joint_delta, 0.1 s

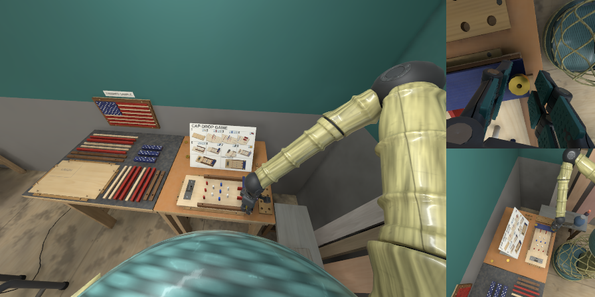R joints 110 18 35 132 -111 -41 -131, 461 -62 929, 0 1 -100, -91 42 0, 33. Torso joints 835. Base. Camera 130 12 1684, 69 11 -72, 16 -99 0

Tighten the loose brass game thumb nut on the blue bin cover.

R500499501500500500501467 B500500500
